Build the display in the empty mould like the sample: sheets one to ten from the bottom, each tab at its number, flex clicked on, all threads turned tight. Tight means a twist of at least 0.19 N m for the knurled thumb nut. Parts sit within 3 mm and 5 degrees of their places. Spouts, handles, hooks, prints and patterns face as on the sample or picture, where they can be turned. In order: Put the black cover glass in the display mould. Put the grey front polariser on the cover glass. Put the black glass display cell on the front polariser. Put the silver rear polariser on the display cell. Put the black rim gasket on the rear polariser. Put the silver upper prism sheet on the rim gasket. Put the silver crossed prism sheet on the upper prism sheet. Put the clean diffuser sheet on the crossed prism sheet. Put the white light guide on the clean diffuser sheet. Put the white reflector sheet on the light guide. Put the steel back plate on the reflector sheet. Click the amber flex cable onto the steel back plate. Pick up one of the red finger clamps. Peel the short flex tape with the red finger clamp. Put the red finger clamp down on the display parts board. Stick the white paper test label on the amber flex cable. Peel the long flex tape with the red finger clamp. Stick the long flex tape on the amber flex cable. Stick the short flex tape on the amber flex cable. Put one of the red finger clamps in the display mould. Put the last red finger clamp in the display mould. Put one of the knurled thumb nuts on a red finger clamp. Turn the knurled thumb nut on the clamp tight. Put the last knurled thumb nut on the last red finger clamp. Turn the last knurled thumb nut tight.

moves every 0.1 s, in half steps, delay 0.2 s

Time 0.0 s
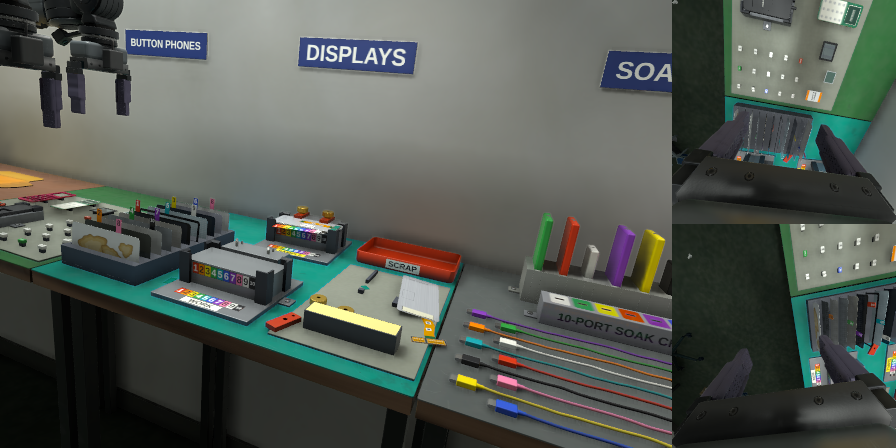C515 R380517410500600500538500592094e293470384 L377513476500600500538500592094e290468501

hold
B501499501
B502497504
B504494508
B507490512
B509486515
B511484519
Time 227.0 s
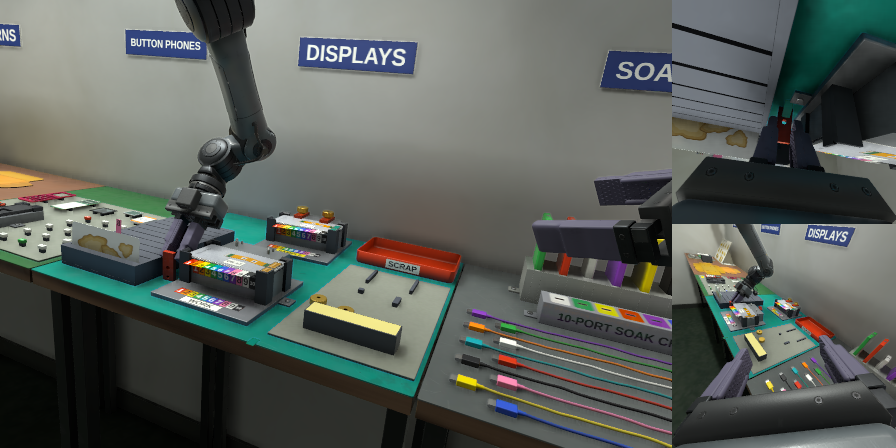C515 R555517348455526586577462552094e628463235 L432571426480576439595500469020e449465415

hold
hold
L500500500500500500510
L500500500500500500504
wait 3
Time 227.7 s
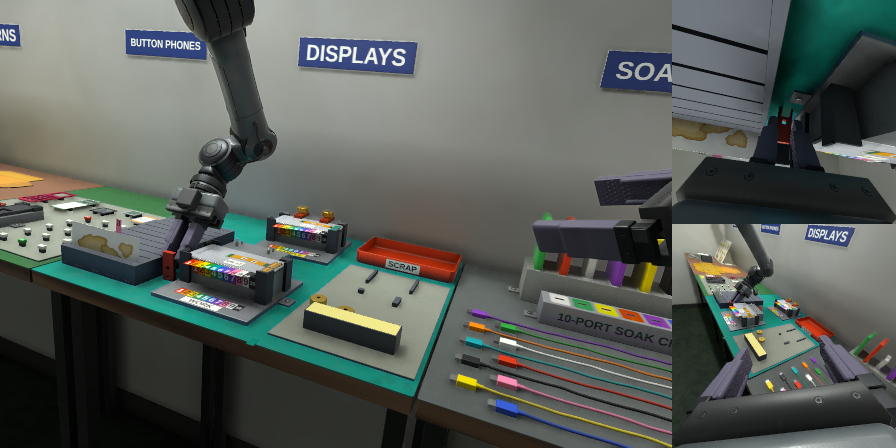C515 R555517348455526586577462552094e628463235 L432571426479576439595500468020e449465415

hold
hold
L500500502506500499500
L501502504512500497500
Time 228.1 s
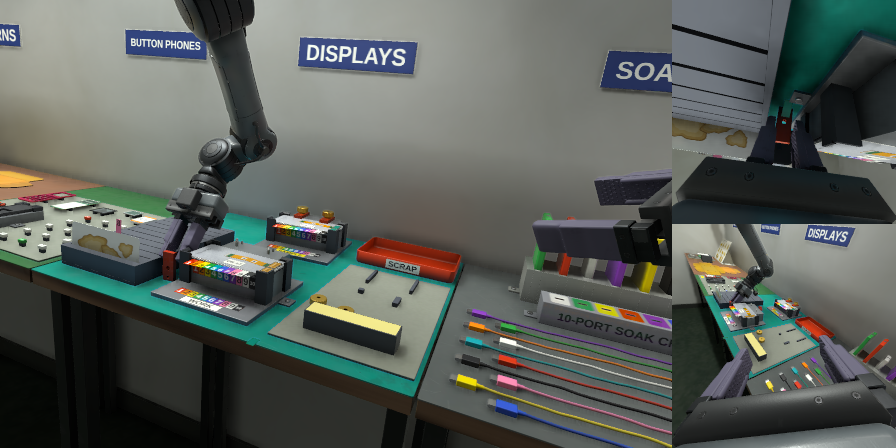C515 R555517348455526586577462552094e628463235 L432571426479576439595500468024e449465415

L500502508515500494500
L504502507519500493500
L504502507523500492500
L502504508525500492494
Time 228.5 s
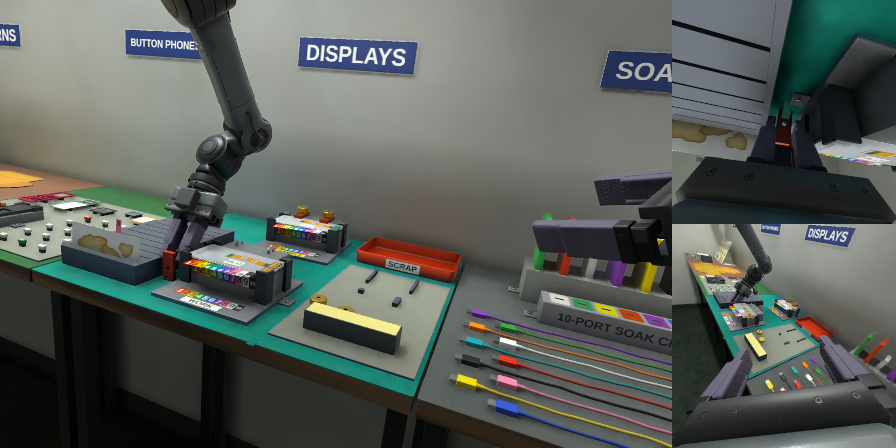C515 R555517348455526586577462552094e628463235 L432571427481581444595500468024e441460415

L501504506524500490500
L501502506526500490500
L501502504528500489500
L501504504528500489500
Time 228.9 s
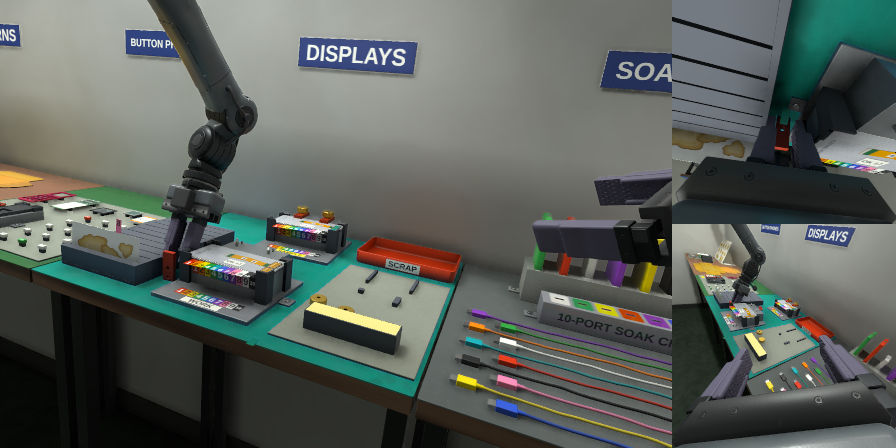C515 R555517348455526586577462552094e628463235 L433572428486591460595500468024e425453410

L500504502528500489500
L500506502528502489500
L500506500527504491500
L502504500525504492500
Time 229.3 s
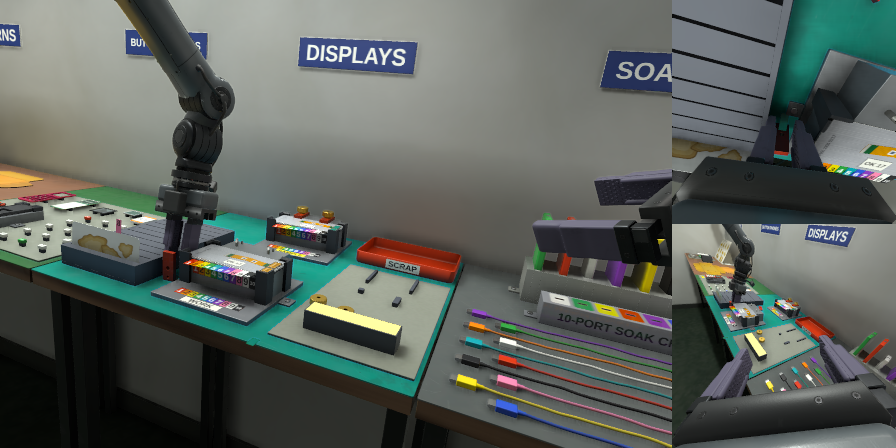C515 R555517348455526586577462552094e628463235 L433572429494598481595500468024e411448401

L502502500517502494500
L500502500509502496500
hold
hold
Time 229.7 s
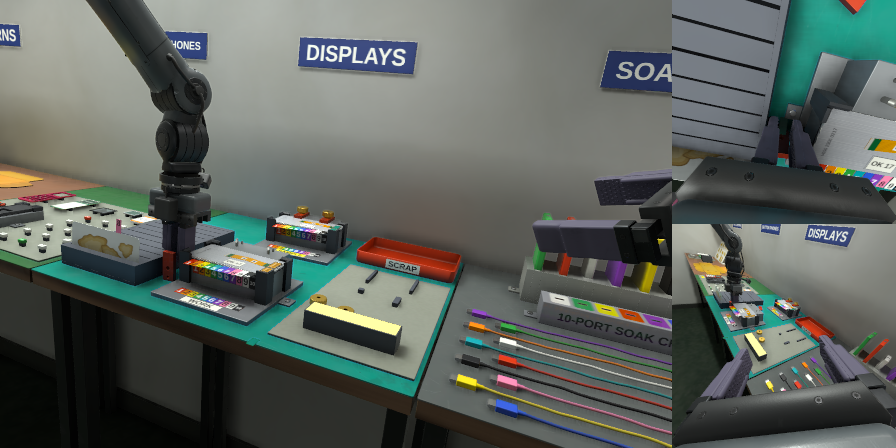C515 R555517348455526586577462552094e628463235 L433573429499600497594500466018e403447393

hold
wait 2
L500508500
L500516498
L501518498
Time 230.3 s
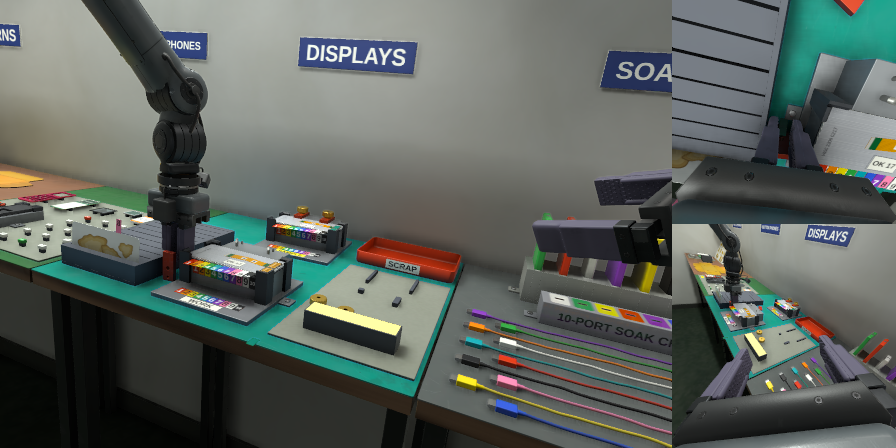C515 R555517348455526586577462552094e628463235 L433573429500600500594500465018e402447392

L500514498
hold
hold
hold
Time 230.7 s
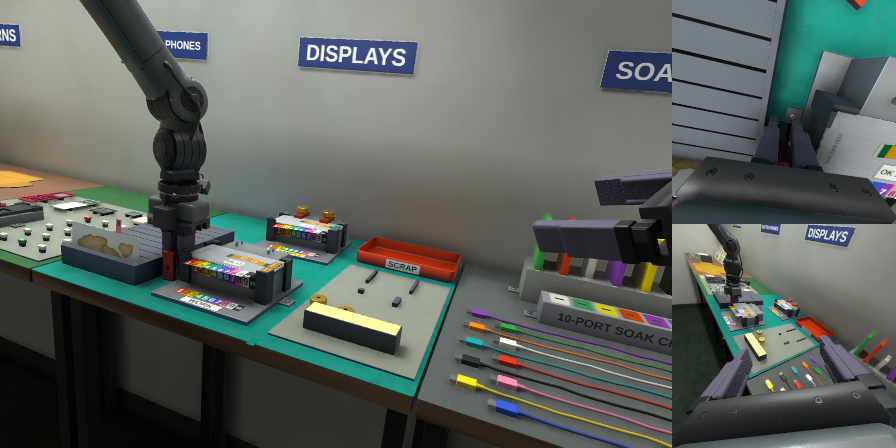C515 R555517348455526586577462552094e628463235 L433576429500600500594500465018e404448393

L500500500500500500497
L500500500500500500496
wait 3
L500500500500500500497
hold
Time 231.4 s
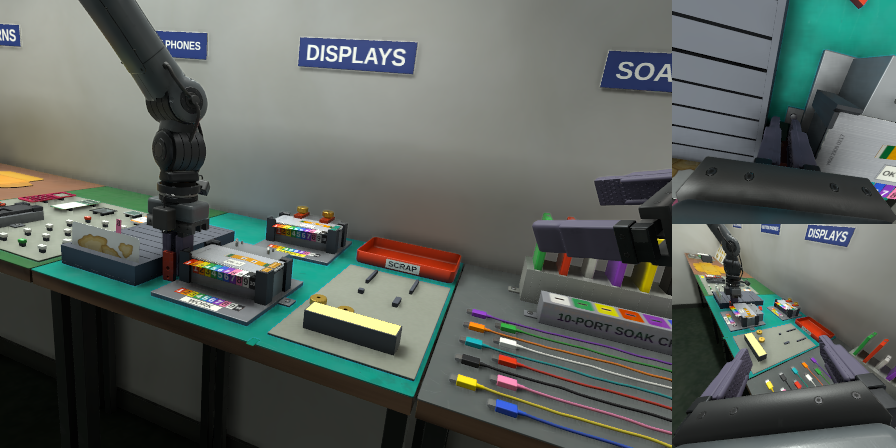C515 R555517348455526586577462552094e628463235 L433577429500600500594500465014e404448393

L500500500500500500497
hold
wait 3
L500492502
L502482501
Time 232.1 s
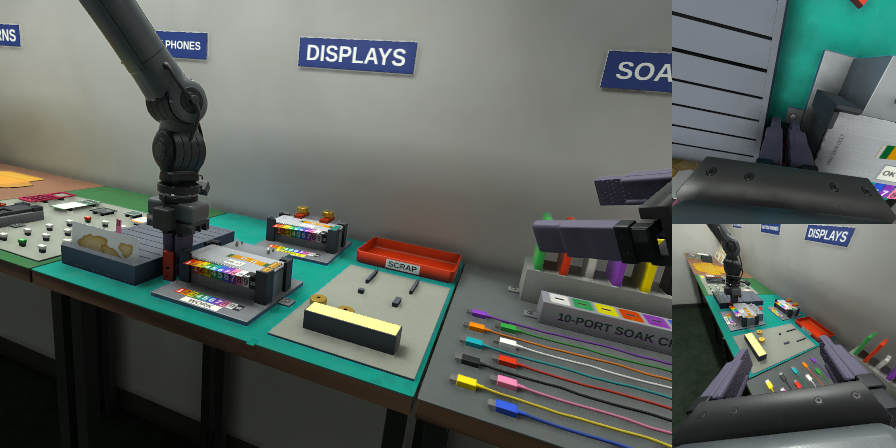C515 R555517348455526586577462552094e628463235 L433577429500600500594500465011e404448393

L503470503
L503456505
L506432507
L513418501502500500500
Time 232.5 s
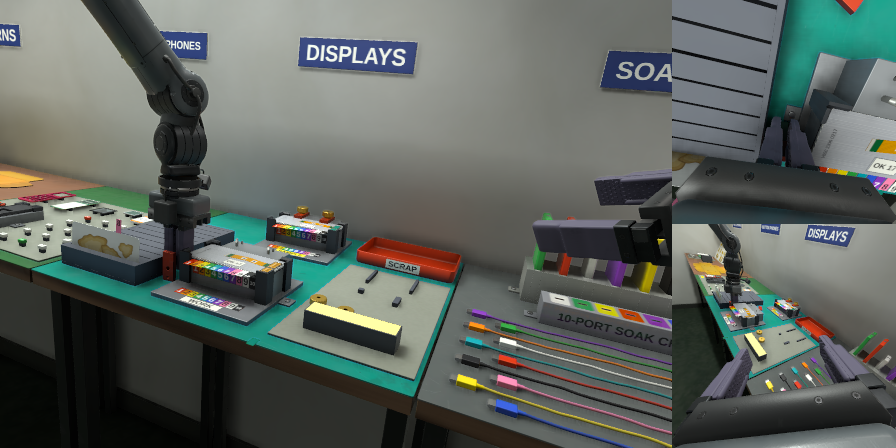C515 R555517348455526586577462552094e628463235 L434573429500600500594500465011e402447392

L543436492511500495500
L577464479522502490500
L600486472528502489500e491496488
L606496470530502489500
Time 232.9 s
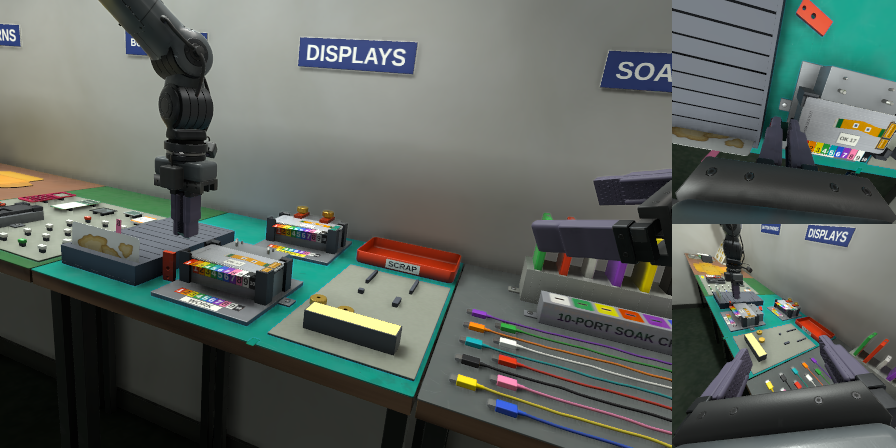C515 R555517348455526586577462552094e628463235 L438558430501600504594500465011e397441386

L605500475530502487500
L599502474528502487500
L581506478522502490500
L562512483517502494500
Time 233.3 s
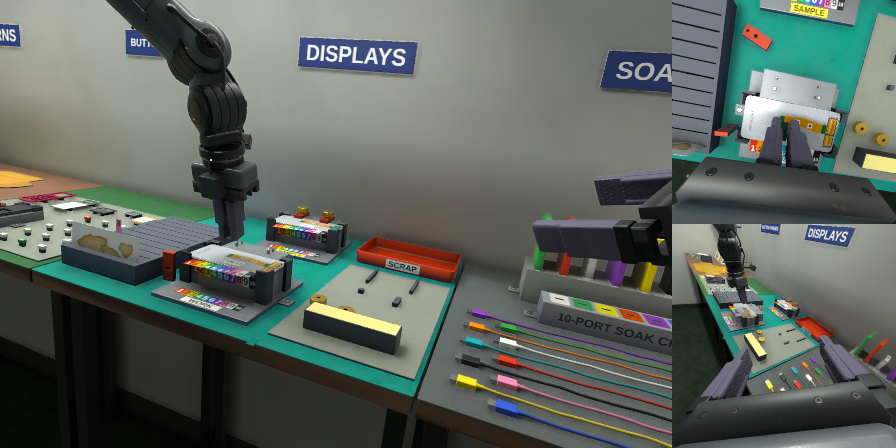C515 R555517348455526586577462552094e628463235 L461556424510596526593500463011e397442385

L549518488513502495500
L539522491509502496500e524524523
L521514495e516512517
Le505502505
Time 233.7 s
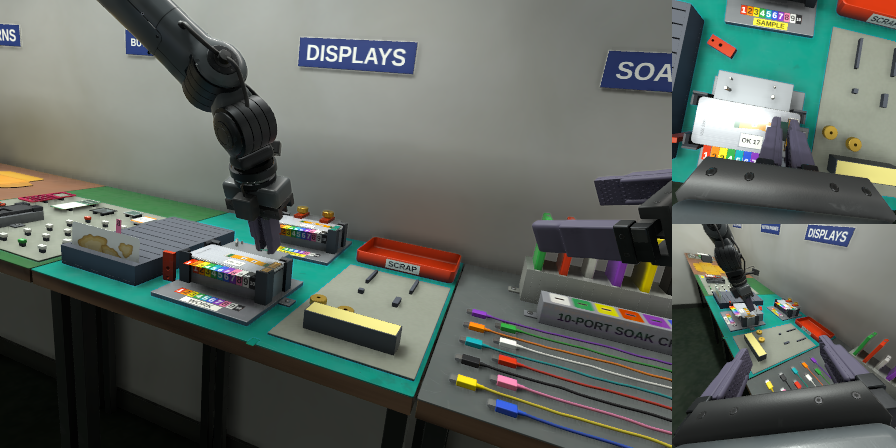C515 R555517348455526586577462552094e628463235 L476558420516591539593500462011e401448390

hold
hold
hold
L500508500500498500500
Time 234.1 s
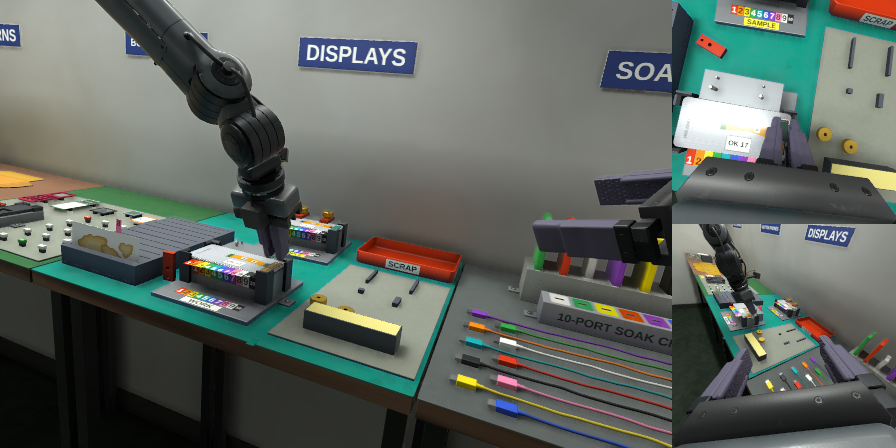C515 R555517348455526586577462552094e628463235 L478560419517590541592500462011e403450392

L498514500500496500500
L500514500500496500500
L500510500
L500506500
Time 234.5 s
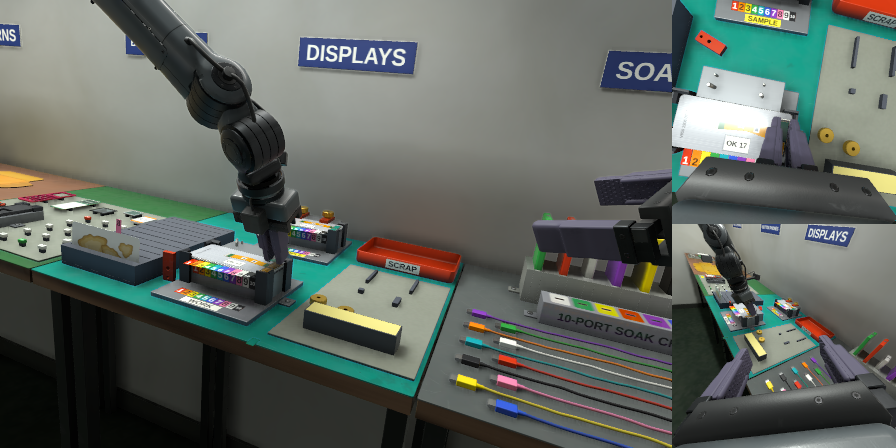C515 R555517348455526586577462552094e628463235 L478562419516590541593500464011e404451393

hold
hold
L500500500500500500505
hold
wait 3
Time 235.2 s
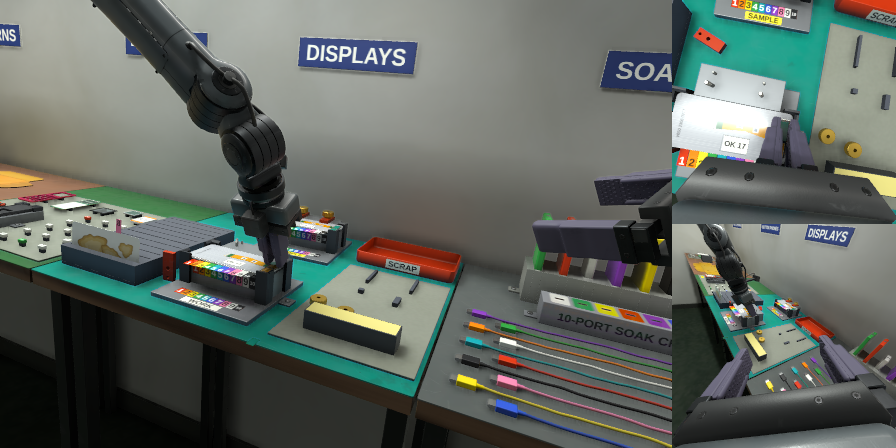C515 R555517348455526586577462552094e628463235 L478563419516590541593500464011e405451393

hold
L500496500
L500488500496500501500
L499484496486500503503
